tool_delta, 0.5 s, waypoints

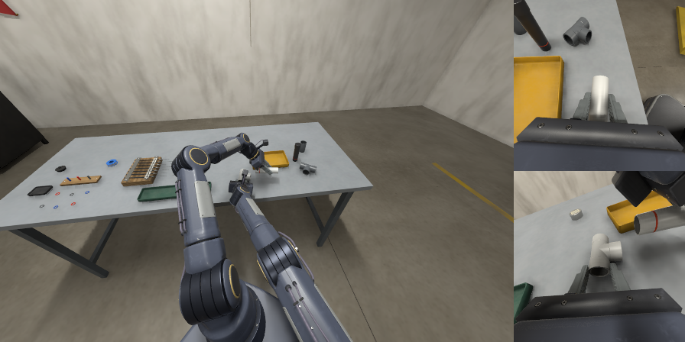R -82 656 628, -7 50 86, 99 17 -2, 39. L 69 608 672, 64 76 -2, -2 0 -100, 31. Camera 683, 0 68 74, 100 0 0

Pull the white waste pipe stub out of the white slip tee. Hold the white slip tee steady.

R500500500499501500527 L503477496508500491469
